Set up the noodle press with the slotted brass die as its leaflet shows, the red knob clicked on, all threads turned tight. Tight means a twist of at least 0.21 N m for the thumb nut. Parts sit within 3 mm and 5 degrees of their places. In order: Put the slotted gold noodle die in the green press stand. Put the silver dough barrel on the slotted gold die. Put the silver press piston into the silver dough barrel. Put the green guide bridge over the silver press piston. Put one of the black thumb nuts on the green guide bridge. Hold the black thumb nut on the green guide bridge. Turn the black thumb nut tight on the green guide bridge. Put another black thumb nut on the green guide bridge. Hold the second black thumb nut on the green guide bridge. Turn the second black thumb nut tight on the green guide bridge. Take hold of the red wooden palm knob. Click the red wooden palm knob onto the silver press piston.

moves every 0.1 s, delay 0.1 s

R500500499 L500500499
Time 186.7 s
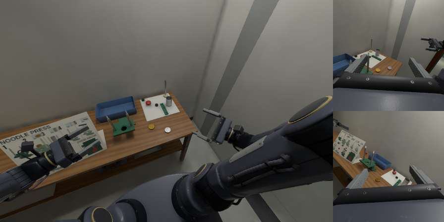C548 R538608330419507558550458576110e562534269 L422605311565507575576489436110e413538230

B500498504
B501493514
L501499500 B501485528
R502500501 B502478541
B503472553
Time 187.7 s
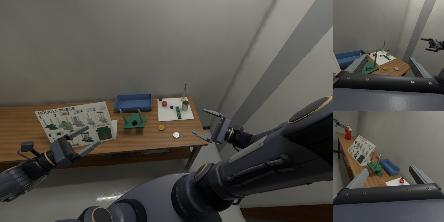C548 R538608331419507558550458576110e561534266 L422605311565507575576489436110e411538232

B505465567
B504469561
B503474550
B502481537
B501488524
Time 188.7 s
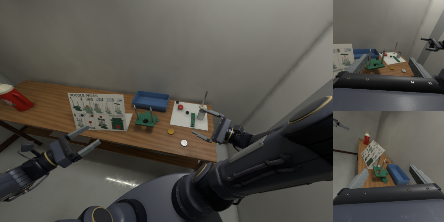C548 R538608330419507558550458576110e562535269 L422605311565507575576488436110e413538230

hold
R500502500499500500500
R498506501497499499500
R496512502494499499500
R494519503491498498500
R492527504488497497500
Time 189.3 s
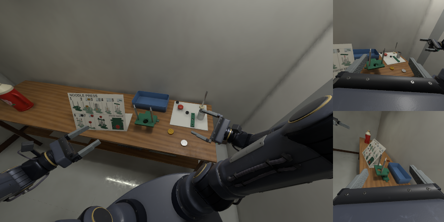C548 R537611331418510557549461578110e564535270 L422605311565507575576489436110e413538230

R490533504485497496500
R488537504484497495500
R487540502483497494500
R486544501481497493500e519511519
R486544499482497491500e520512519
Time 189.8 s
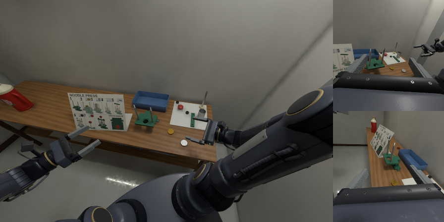C548 R531629333417531546542481589110e571538279 L422605311565507575576489436110e413538230

R486545498482497490500e521515521
R485543497483497490500e521517523
R484542498485498489500e522520524
R485538499487499488500e520521523
R486533500490501488500e518522522
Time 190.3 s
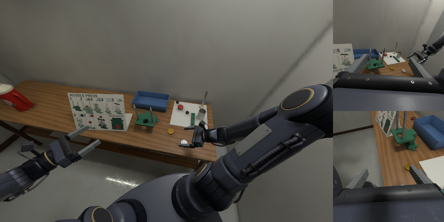C548 R521655333424559525535506593110e586550294 L422605311565507575576488436110e413538230

R486529503493502488500e518524522
R487523506495503489500e517525521
R487518509497505490500e516527520
R487513511499507491500
R488508513500508493500e513528518
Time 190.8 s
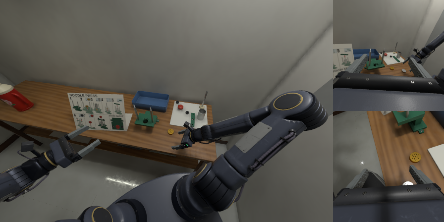C548 R514668336437575521541509591110e594561303 L422605311565507575576489436110e413538230

R490503514501508495500e510525516
R490500515502508496500e510525514
R492498515503509497500
R494495513503509498500
R495494511503508499500e505518509
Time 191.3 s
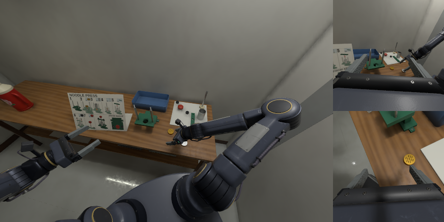C548 R509670343448580531555503584110e600576312 L422605311565507575576488436110e413538230

R496494510502507499500e505518508
R498495508502506500500e504514505
R499496504502504500500e502509503
R499498501e501505502
Re501502501
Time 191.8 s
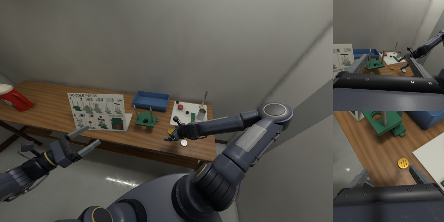C548 R507668349454579540565499576110e601583315 L422605311565507575576488436110e413538230

hold
hold
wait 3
R500498498
hold
hold
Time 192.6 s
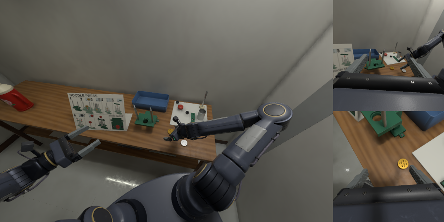C548 R507668349454579541565499576110e602583315 L422605311565507575576488436110e413538230

hold
R506508506501504501462
R512516513502507502500
R516518519502509503500
R517517523503510503500
R511520522503510503500
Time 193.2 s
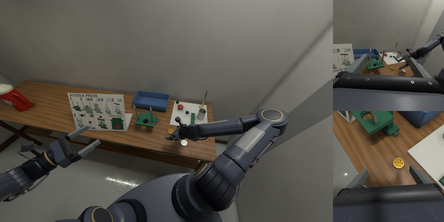C548 R511673354455577546571499570110e606593315 L422605311565507575576488436110e413538230

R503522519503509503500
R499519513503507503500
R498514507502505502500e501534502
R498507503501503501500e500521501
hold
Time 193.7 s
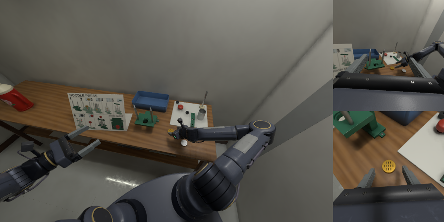C548 R513683363459572556580500559072e609614316 L422605311565507575576489436110e413538230

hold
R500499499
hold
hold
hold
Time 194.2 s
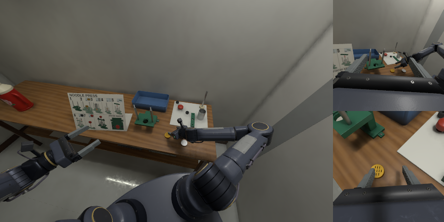C548 R513684363459572556581500559072e609616316 L422605311565507575576488436110e413538230

hold
R493497490500499500500
R486495480500498500500
R480497473500497500500
R479500473500497499500
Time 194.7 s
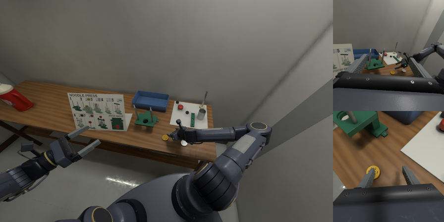C548 R510683359458572555580500560072e608617318 L422605311565507575576488436110e413538230

R482501477
R488501485499499500500
R494500492
R498499497500499500500
R500499499
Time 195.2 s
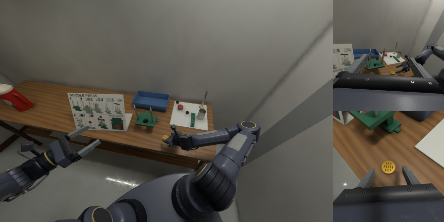C548 R502683350457573554578500562072e603623323 L422605311565507575576488436110e413538230

hold
R500501500
R496509504
R493517508
R491520510
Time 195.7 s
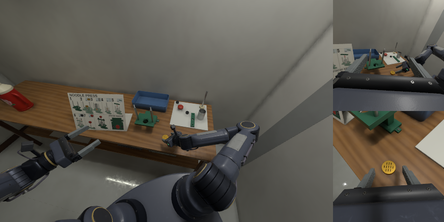C548 R501685350457573553578500563072e602624324 L422605311565507575576488436110e413538230

R492519509
R493516507
R496510504
R498505502
hold
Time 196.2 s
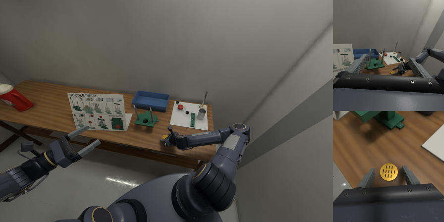C548 R497694355457573553578500563072e598632326 L422605311565507575576488436110e413538230

hold
R500499499500500500460
R500499499500500500460
R500499499500500500460
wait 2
R501500500500500500460
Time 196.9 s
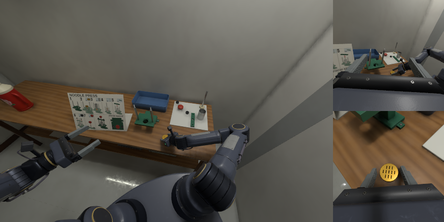C548 R497695355457573553578500563055e598633327 L422605311565507575576488436110e413538230

R501500499500500500460
R501500499500500500490
R500500499500500500490
R500500499500500500490
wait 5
R500483500500503500500e498496502
R498467500500507500500e493487509
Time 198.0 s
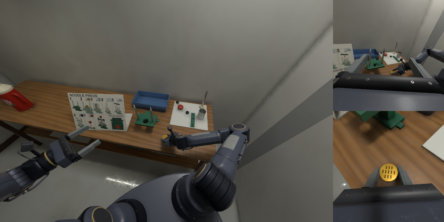C548 R497694355457573553578500562048e598633326 L422605311565507575576488436110e413538230

R490456500501512500500e478485522
R482452500501517500500e461488533
R471455501500519500500e442492540
R462463502500519500500e427497539
R455471505501519500500
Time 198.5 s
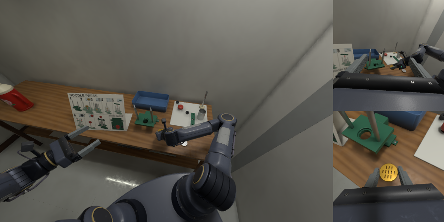C548 R488672356473573563592500539048e582627339 L422605311565507575576488436110e413538230

R453478508501519501500
R454484513501518501500e427488514
R457489516500517500500e436473508
R467493515500513500500e453471503
R477494513501509501500e468482500
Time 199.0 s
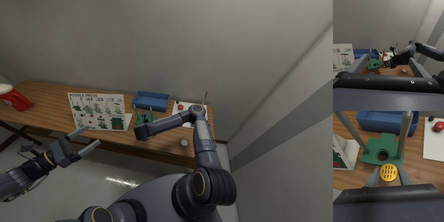C548 R464663363496573568600499506048e543620350 L422605310565507575576488436110e414538229

R490497507501505501500e486496499
hold
hold
R501498499
hold
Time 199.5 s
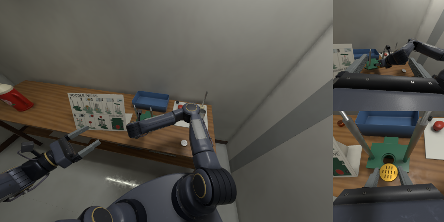C548 R460663365500573569600500500048e534617350 L422606310565507575576488436110e414538230

hold
hold
hold
R501499500
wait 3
R501502510
R501506521
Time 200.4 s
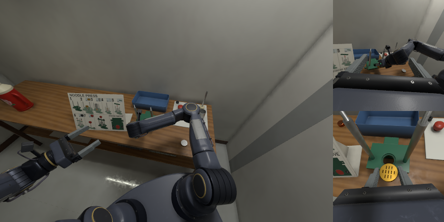C548 R460664367500573569600500500048e535617350 L422605310565507575576488436110e414538230

R502509526
R502509526
R501508520
R501507512
R501506506
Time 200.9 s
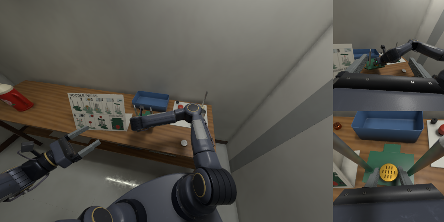C548 R460668379500573569600500500048e537618350 L422605310565507575576488436110e414538229

R501504501
R501504499
R501504499
R501503499
hold
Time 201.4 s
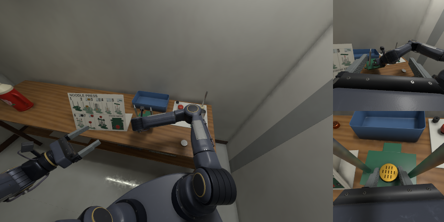C548 R460671380500572569600500500048e537620350 L422605310565507575576488436110e414538230

hold
R501501499500500500514
hold
hold
hold
hold
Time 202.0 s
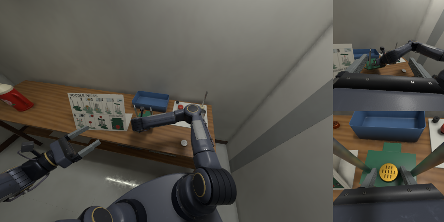C548 R460672380500572569600500500062e537620350 L422606310565507575576488436110e414538230

hold
R500495487
R502491474
R507489469500501500500e499499500
R516490472499503500520e504501500
R532492479499505500500e517490501
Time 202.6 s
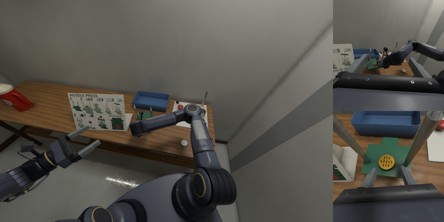C548 R462668370501573569600500499062e537619350 L422605310565507575576488436110e414538230

R546495488500506500500e531470500
R555498495500507500500e538467497
R557500501499508499500e544481495
R557501505499508499500e549492493
R557502507500507499500
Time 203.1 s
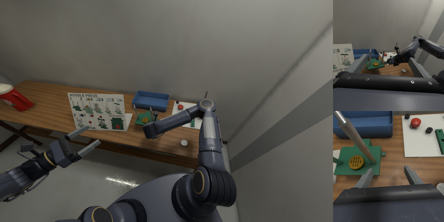C548 R488667366509573568599500487082e553609349 L422605310565507575576489435110e414538229

R555503509501507500500
R554504511501507500500
R555504512500507499500e546494479
R555505513500507499500e545496476
R552505514501506500500e541495474
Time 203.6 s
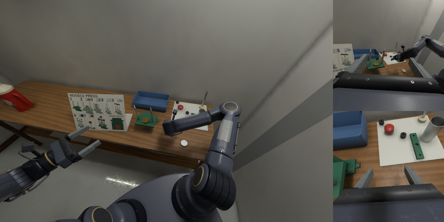C548 R517669372518573566597499475082e579605341 L422606310565507575576488436110e413538230

R553505515502506500500e538494472
R551506516501507499500e533495474
R551507517501507499500
R550507518502506499500
R551508518502506500500
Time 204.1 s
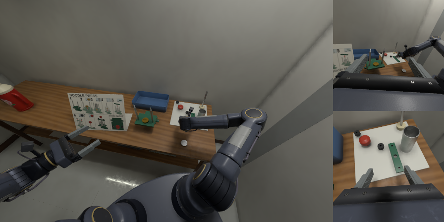C548 R545673381527571565593499463082e599602326 L422605310565507575576488436110e413538230

R549509519502506500500e520502478
R546509519502506499500e515505483
R535507515501505499500
R524505511501504500500
R512502505
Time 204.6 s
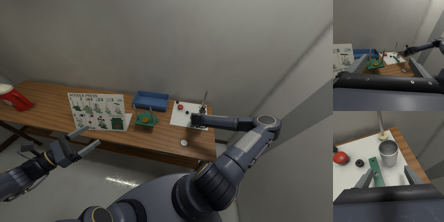C548 R568677391534569564589500454082e608603316 L422605311565507575576488436110e413538230

hold
R500499499
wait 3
R499499499
R498499499
hold
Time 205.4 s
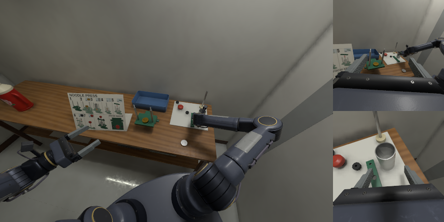C548 R570678392534569564588500453082e608603315 L422605311565507575576489436110e413538230

hold
hold
R504504510
R508509521
R511511526
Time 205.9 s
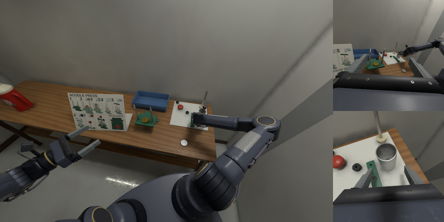C548 R571679395534569564588500453082e608604316 L422605311565507575576489436110e413538230

R512509523
R510507518
R507505512
R503502505
hold
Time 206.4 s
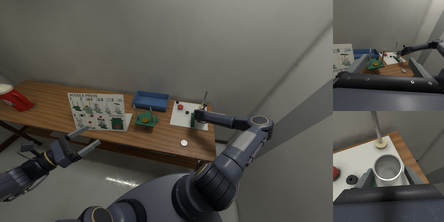C548 R576684405534569564588500453082e606608319 L422605310565507575576489436110e413538229

hold
R500499499500500500460
R500499499500500500460
R500499499500500500460
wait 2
R500499499500500500460
R500499500500500500460
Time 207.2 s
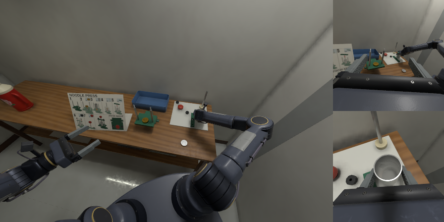C548 R576684405534569564588500453057e606608319 L422605310565507575576489436110e413538229

R500499499500500500490
R500499499500500500490
R500499499500500500490
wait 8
R498485498
R494471497500499500500e502483495
R483463492501497500500e499478496
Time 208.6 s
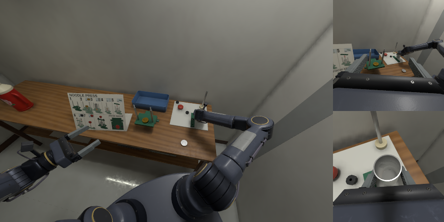C548 R576683405534569563588500453057e606607319 L422605310565507575576488436110e413538229

R472464485501496499500e496478499
R462470481501496499500e492481504
R457476479500496500500e488486509
R454482478500495500500
R453485477500495500500
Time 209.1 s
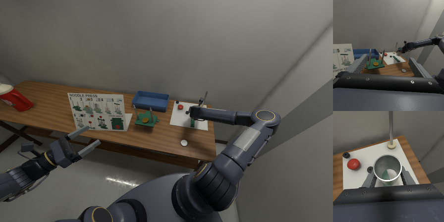C548 R560667398530569566591500459057e603597319 L422605310565507575576488436110e413538230

R452488477500496500500
R453489477501496500500
R452491477501496500500e475504523
R453492477500496500500e474505523
R452493476500495500500e469505524
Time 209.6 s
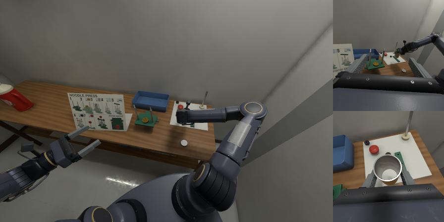C548 R535661385525568569594500466057e592595330 L422605310565507575576489436110e413538230

R452493476500495500500
R451493476500495500500
R452494478500496500500
R450494478500496501500e454507520
R450494478500496501500e449498515
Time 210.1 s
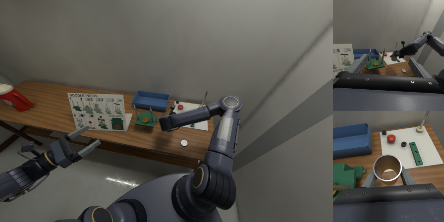C548 R509658373519569570597499475057e572597342 L422606310565507575576488436110e413538230

R451494481500495500500e449491510
R450494483500495500500e447485505
R449495486500496500500e446485501
R448495489501495500500e449494500
R449495494500495500500
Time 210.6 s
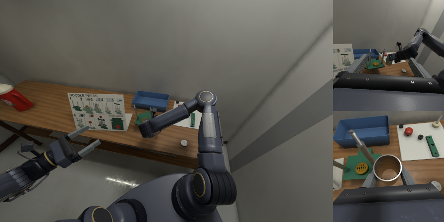C548 R481655364513569571598500482057e544592347 L422605310565507575576488436110e414538229

R453495500500496501500
R462496504500497501500
R476497505501497500500
R489497503
hold
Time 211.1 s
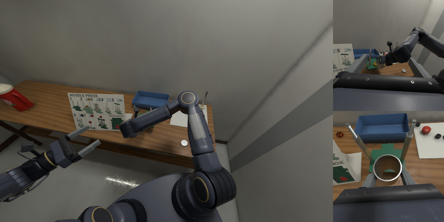C548 R459654364509569572599499489057e526593346 L422605310565507575576488436110e414538229

hold
hold
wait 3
R502499500
hold
R502498499
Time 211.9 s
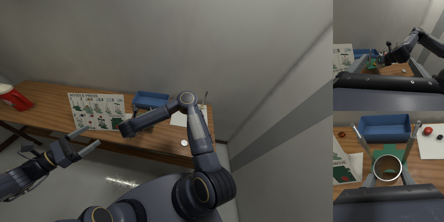C548 R458654364508569572599500490057e526594346 L422605310565507575576488436110e414538230

hold
hold
R503501513
R505503528500500501500
R506503535
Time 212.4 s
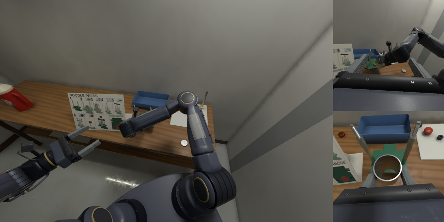C548 R459654366508569572599499490057e527594346 L422605310565507575576488436110e414538230

R505503530e510507503
R503504520
R502506508
R501506501
R501506499
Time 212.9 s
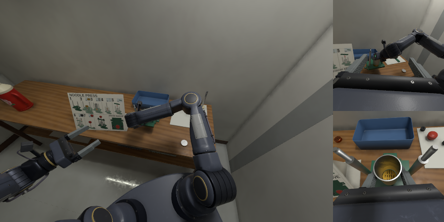C548 R460658380507569572599500490057e531596347 L422605310565507575576488436110e414538229

R500506499
R500506499
hold
hold
R501499499
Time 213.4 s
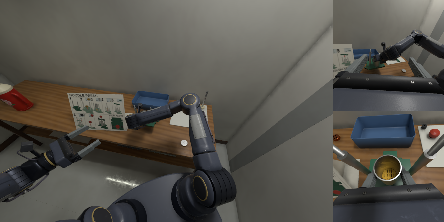C548 R460661380507569572599500490057e530598348 L422605310565507575576488436110e414538229

hold
hold
hold
R501499499500500500511
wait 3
R501500499
hold
hold
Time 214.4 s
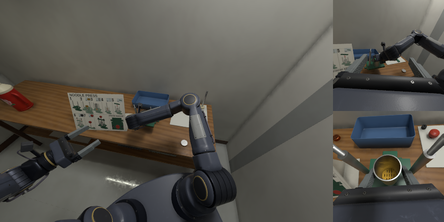C548 R460661380507569572599500490068e530598348 L422605310565507575576488436110e414538229

hold
R500497486
R499494473
R501492465500502500500
R508493465499503500480
